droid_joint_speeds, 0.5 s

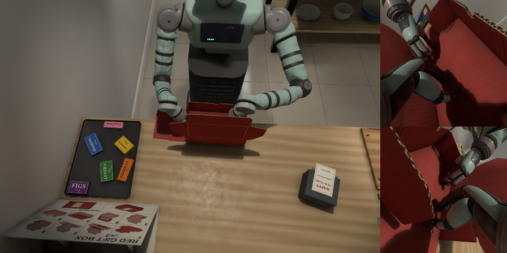R joints 36 13 -4 105 87 -113 -18, 509 -96 882, 28 7 -96, 12 99 10, 30, tips 13 18 104, 18 60 105, 3 60 105. L joints 60 37 -48 104 87 -85 14, 487 37 878, 11 12 -99, -27 96 9, 30, tips 13 -18 105, 18 -61 106, 4 -61 105. Torso joints 221. Base. Camera 980 -50 1924, -43 -6 -90, -8 100 -3

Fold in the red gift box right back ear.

[-0.23, 0.20, 0.33, 0.10, 0.53, 0.02, 0.32, 0.63, 0.000, 0.000, 0.000, 0.000, 0.000, 0.000, 0.000, -0.001, 0.002, 0.00, 0.00, 0.00, 0.00, 0.00, 0.00, 0.00, 0.55, 0.000, 0.000, 0.000, 0.000, 0.000, 0.000, 0.000, 0.000, 0.000, 0.000, 0.000, 0.000, 0.000]
